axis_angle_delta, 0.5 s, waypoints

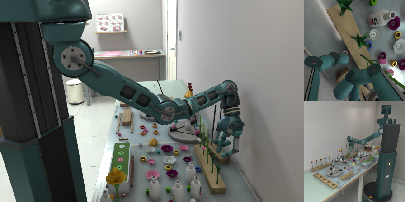R 457 302 99, -26 -16 -95, -86 49 15, 27, tips 0 -20 147, -19 -11 99, -20 11 153. Base. Camera 541 -500 620, -38 85 -36, 92 40 -3

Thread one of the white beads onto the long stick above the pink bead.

position: -0.1 0.0 -8.0; rotation: 0.40 -0.87 -0.28 0.1; gripper: 2.7; thumb: 0.0 0.0 0.1; index: 0.0 0.0 0.0; middle: 0.0 0.0 0.0
base: 0.0 0.0 0.0
